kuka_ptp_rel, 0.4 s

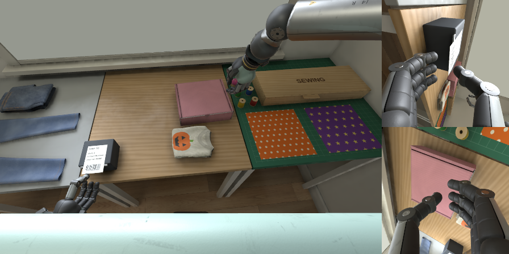R joints 112 33 -126 95 -47 5 -56, 647 -166 205, 31 17 -94, -82 -45 -35, 10, tips 0 -15 145, 23 13 146, 0 13 146, -23 13 147. L joints -42 75 -56 122 73 2 -136, 289 368 79, 94 -9 -34, 34 -2 94, 28, tips 0 23 145, 23 -22 146, 0 -23 147, -23 -21 147. Torso joints 750. Base. Head 0 57. Camera 123 1 704, 54 0 -84, 0 -100 0

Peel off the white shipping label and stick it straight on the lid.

R: GRIP(10.1)
L: PTP_REL {A1 2.30, A2 -1.13, A3 1.26, A4 -1.13, A5 -2.03, A6 -0.35, A7 0.79}
L: GRIP(26.1)
L: SET_thumb({thumb_x 0.0, thumb_y 2.1, thumb_z 1.0})
L: SET_index({index_x 0.0, index_y 1.2, index_z -0.5})
L: SET_middle({middle_x 0.0, middle_y 1.0, middle_z -1.0})
L: SET_ring({ring_x 0.0, ring_y -0.9, ring_z 0.5})
